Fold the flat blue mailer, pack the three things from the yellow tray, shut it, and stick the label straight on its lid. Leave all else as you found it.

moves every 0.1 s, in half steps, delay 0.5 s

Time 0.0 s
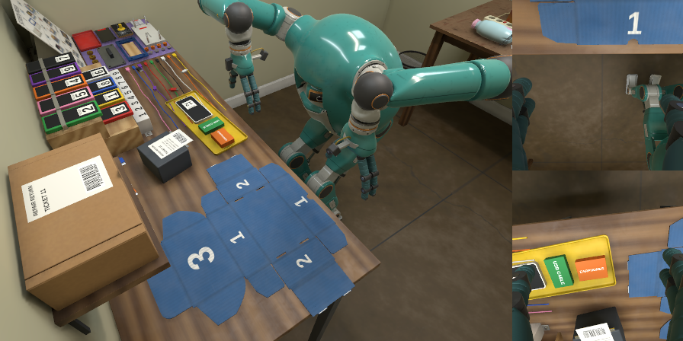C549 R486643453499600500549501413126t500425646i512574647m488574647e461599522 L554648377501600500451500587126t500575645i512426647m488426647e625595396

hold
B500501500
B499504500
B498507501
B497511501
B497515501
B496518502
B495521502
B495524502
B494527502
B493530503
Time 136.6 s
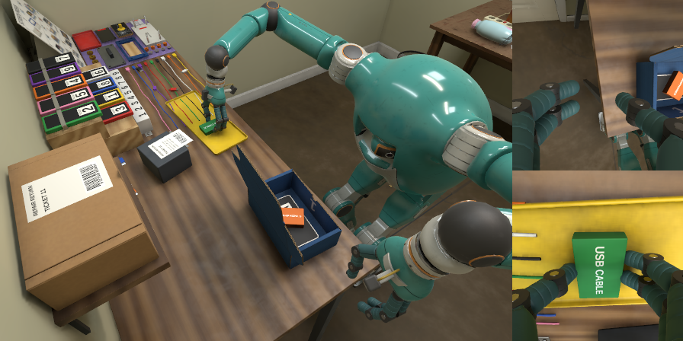C549 R457679464484598487562500422043t500471645i512533646m488531647e509618533 L542637300470595510464479591037t500527645i512474647m488474647e629607304

R573464420
R574466418
R571464419
R571466419e475474436
R573466417
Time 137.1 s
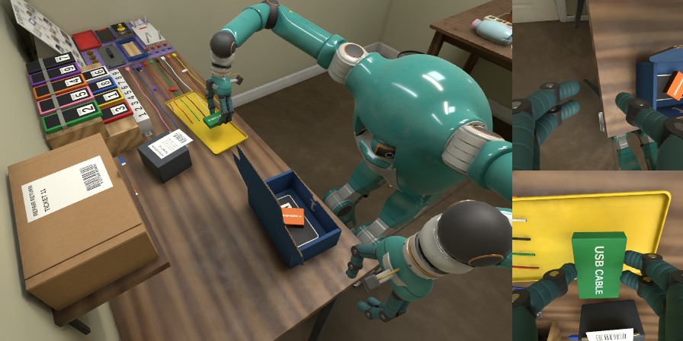C549 R463665457484598487562500422043t500471645i512532646m488531647e508615530 L542637300470595510464479591037t500527645i512474647m488474647e629607304

R570468418
R563476417
R557484415e487478412
R551494412e492480408
R546502411e496486404
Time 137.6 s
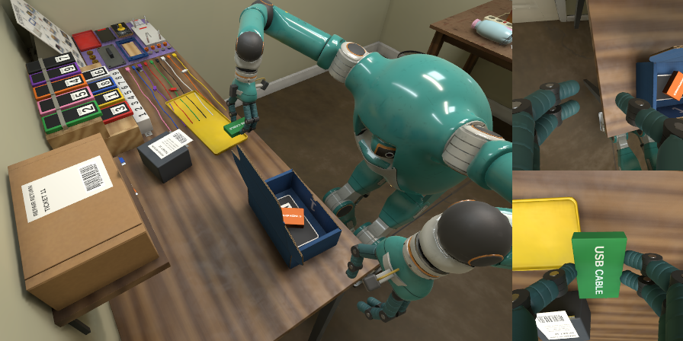C549 R485654432483598487562501421043t500471645i512532646m488531647e501610516 L542637300470595510464479591037t500527645i512474647m488474647e629607304

R543506409e500490405
R540506409e506492407
R540506409e512494406
R540506409e519496404
R540506409e525498407
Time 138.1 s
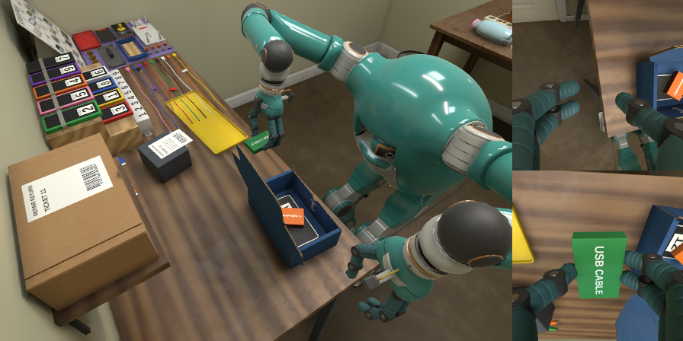C549 R500650411483598488562501421043t500471645i512532646m488531647e497603492 L542637300470595510464479591037t500527645i512474647m488474647e629607304

R542506410e529502410
R538510415e531506417
R532520426e530510429
R516538451e514518457
R502554476e499528479
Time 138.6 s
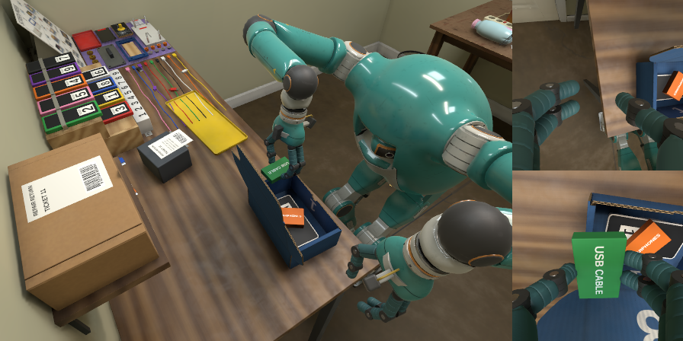C549 R512652384483598488562501421043t500471645i512532646m488531647e499601466 L542637300470595510464479591037t500527645i512474647m488474647e629607304

R494560492498500499500e491530492
R494560498
R497554500
R500546500
R500526500
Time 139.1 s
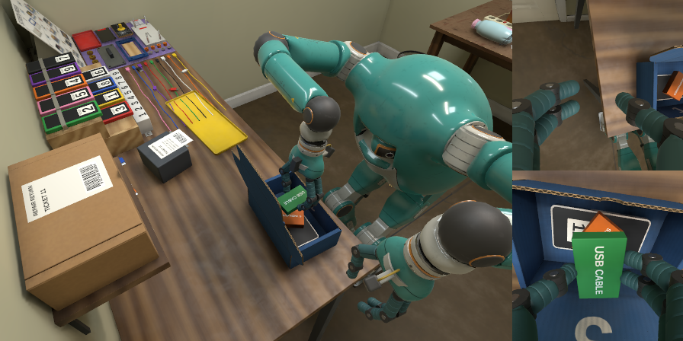C549 R520658366483598488562501421043t500471645i512532646m488531647e507604445 L542637300470595510464479591037t500527645i512474647m488474647e629607304

hold
hold
Rt500504499i500499500m500495499
Rt500499500i500499500m500499500
Rt500498500i500502500m500502500
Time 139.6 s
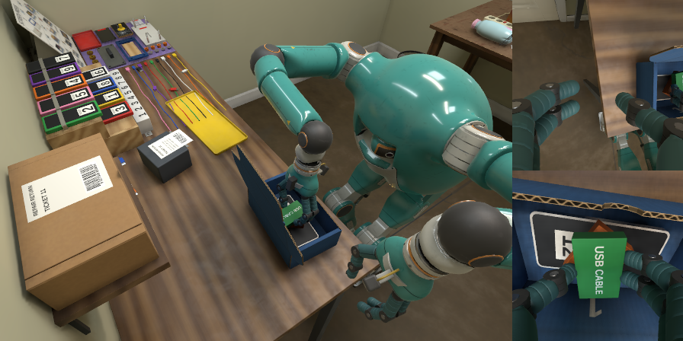C549 R519671365484598487562500421043t500471645i512532646m488531647e504611444 L542637300470595510464479591037t500527645i512474647m488474647e629606304

Rt500497500i500503500m500503500
Rt500497500i500505500m500504500
Rt500497500m500504500
Ri500506501m500502500
hold
Ri500506501
Ri500506501
R502490501i500506501
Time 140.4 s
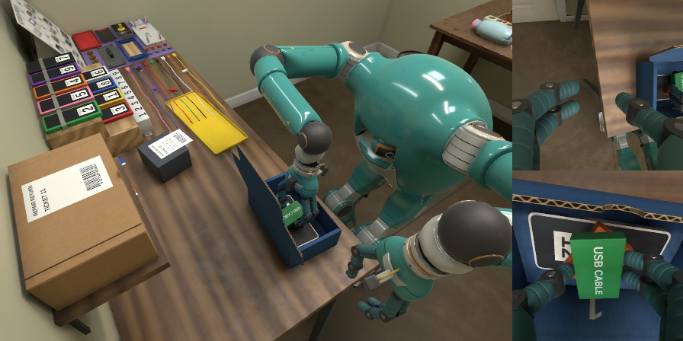C549 R519672365484598487562499421048t500468645i512533645m488533647e504612444 L542637300470595510464479591037t500527645i512474647m488474647e629606304

R503464500i500505501
R504438501t500498500i500499500
R509420505i500496500e515456504
R503420525i500495500e507454523
R487430557e490460554
R474442582501504498500
R472444591500510497500
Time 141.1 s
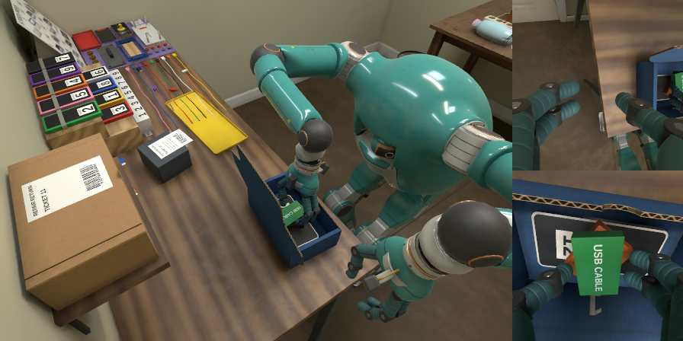C549 R519669365484598487562500422055t500466645i512540646m488535647e504610444 L542637300470595510464479591037t500527645i512474647m488474647e629607304

R477456576499516494500t500505500i500495500m500495500
R484472551501522493500
R489484535501526493500i500495500m500495500
R493490528499528492500t500505500i500495500m500495500
R492490529498530490500t500504500i500495500m500496500e498492532
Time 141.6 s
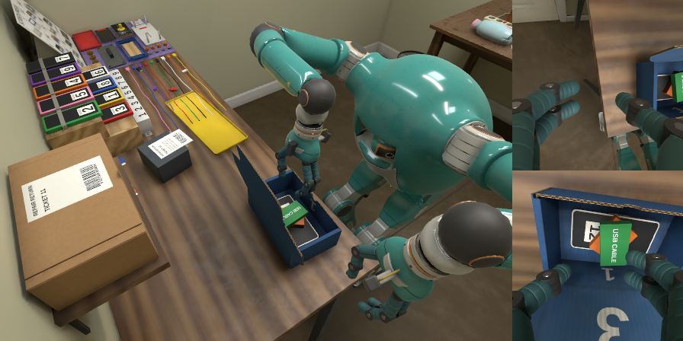C549 R518650376484598487561500421054t500464645i512536647m488535647e503600455 L542637300470595510464479591037t500527645i512474647m488474647e629607304

R490490531499534489500i500497499m500497499e500490528
R490490531499536489500t500512497i500491498m500491498
R490490528499536489500t500503499i500497499m500497499
R490490528499534489500t500509498i500493499m500493499
R492490529499536489500t500495501i500503501m500503501
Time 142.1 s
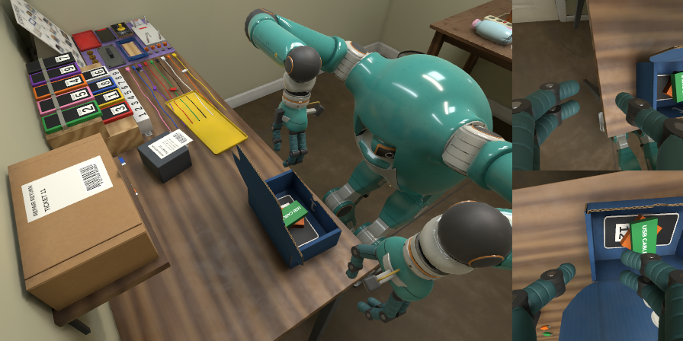C549 R514642390487599489544495410044t500469645i512531647m488530647e500598468 L542637300470595510464479591037t500527645i512474647m488474647e629607304

R490490531498536490500
R490488531498536490500t500494502
R492488529497536487500t500497501
R492490529497534487500e504494537
R490492531499534489500
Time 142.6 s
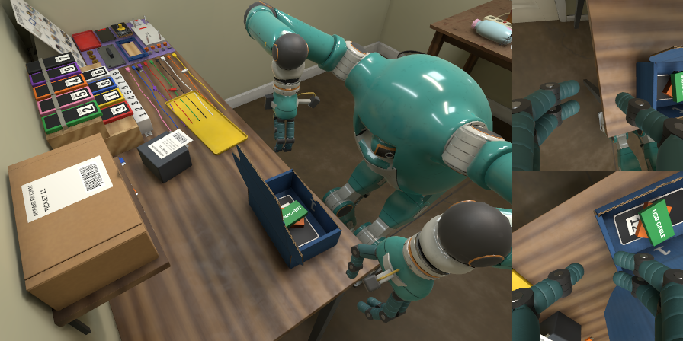C549 R511639398494599490512491401029t500477644i512524645m488523645e500597477 L542637300470595510464479591037t500527645i512474647m488474647e629607304

R492490532499536489500
R490490531499536489500
R492490529498536490500
R494492523499528492500
hold
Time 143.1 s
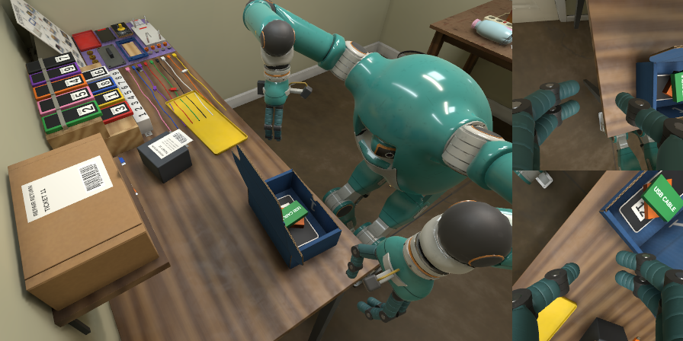C549 R509637407501599488477489403036t500473645i512526646m488526646e500596486 L542637300470595510464479591037t500527645i512474647m488474647e629607304

hold
R500500500500500500500
R500500500
hold
B497502500
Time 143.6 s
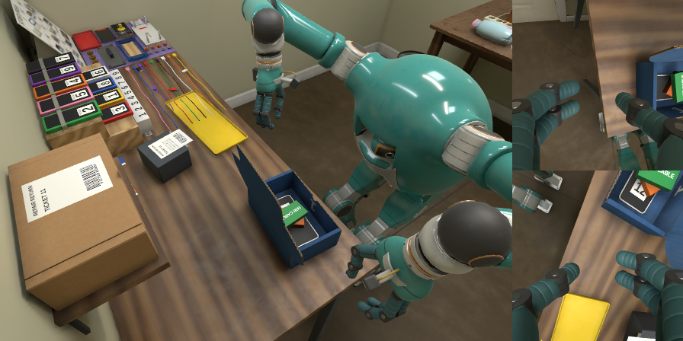C549 R507634414506599485447491416036t500473645i512527646m488526646e501596496 L542637300470595510464479591037t500527645i512474647m488474647e629607304

B489507500
B477515500
B466523501
R508496499 B459528501
B455531501
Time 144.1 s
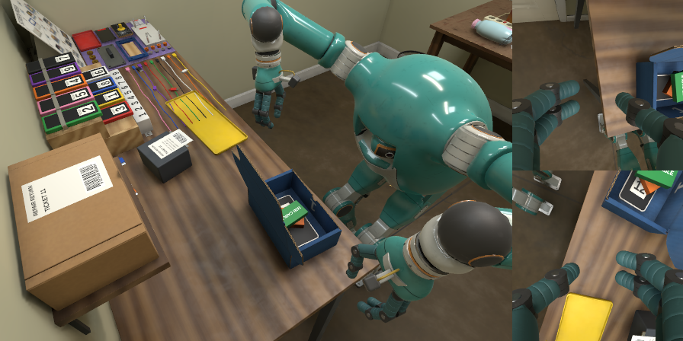C549 R507634415506599485446491416036t500473645i512527646m488526646e501596496 L542637300470595510464479591037t500527645i512474647m488474647e629607304

B453532501
B456530501
B462525500
B471519500
B482512500
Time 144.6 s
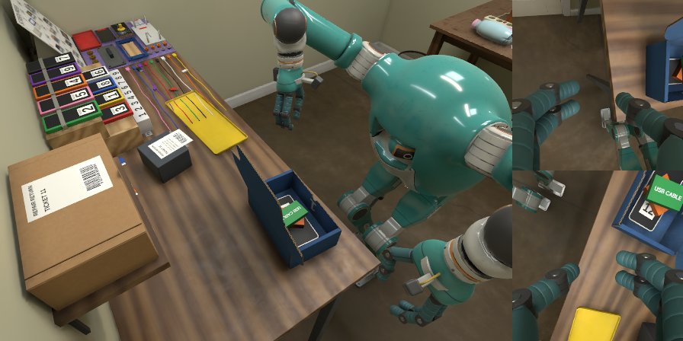C549 R523634413507599485446491416036t500473645i512527646m488526646e516596494 L559637298470595510464479591037t500527645i512474647m488474647e645607302

hold
hold
hold
hold
hold
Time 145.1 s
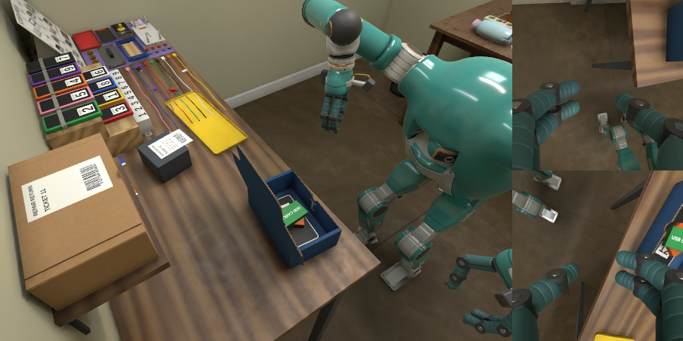C549 R550634409506599485446491416036t500473645i512527646m488526646e543596491 L586637295470595510464479591037t500527645i512474647m488474647e672607299

hold
hold
R497500503498500499500t500501500 L497498503500502500500
R493492515487506494500t500505500i500496500m500496500 L492492519496514505500
R487486528475512490500 L482486537494528511500
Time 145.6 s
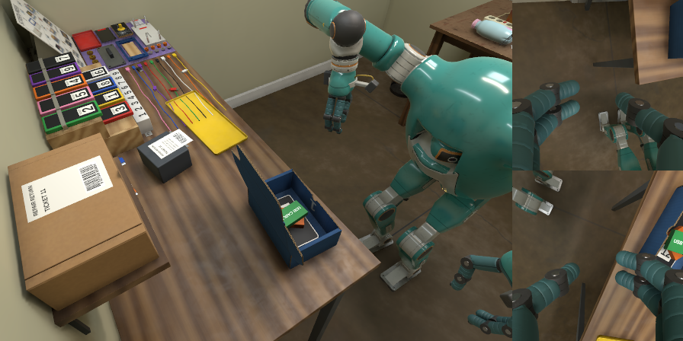C549 R551634409507599485446491416036t500473645i512527646m488526646e544596490 L587637295470595510464479591037t500527645i512474647m488474647e674607299

R484484536467514486500t500505500i500496500m500496500 L476480548493532512500
R482484535466514488500i500496500m500496500 L476480548491534511500
R483484533467514486500t500506498i500496499m500496499 L476482545493534512500
R483484533467512486500t500501500i500498500m500498500 L477482544494534511500
R483484533469512488500t500505498i500497499m500497499 L477482544494534511500
